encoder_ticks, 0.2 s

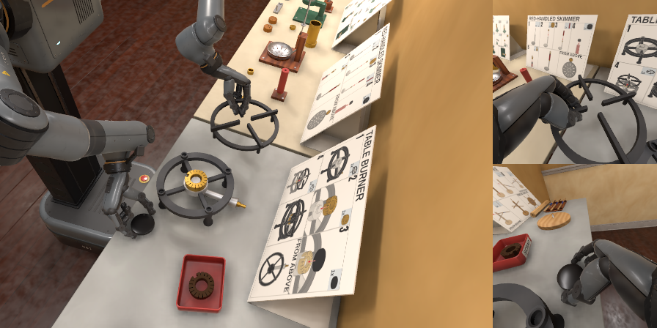R joints 77 63 -119 121 -142 92 37, 409 -326 795, 66 -15 -74, -31 -95 -9, 39, tips 17 8 124, 27 83 125, 6 44 74, -13 40 67. L joints 79 54 -84 112 -140 71 -41, 563 35 917, 30 -44 -85, -76 -64 6, 0, tips 17 -38 123, 24 -55 125, 6 -54 125, -14 -43 55. Torso joints 644. Camera 675 -657 1571, -5 61 -79, 96 24 12
2929,2763,699,3421,432,3089,2474,39,17,8,124,27,83,125,6,44,74,-13,40,67,2944,2663,1098,3317,457,2854,1583,0,17,-38,123,24,-55,125,6,-54,125,-14,-43,55,644

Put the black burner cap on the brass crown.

2929,2763,699,3422,431,3090,2475,35,17,10,124,27,80,125,6,44,75,-13,41,66,2944,2668,1099,3324,453,2854,1589,0,23,-71,106,22,-32,113,6,-44,120,-14,-43,56,644
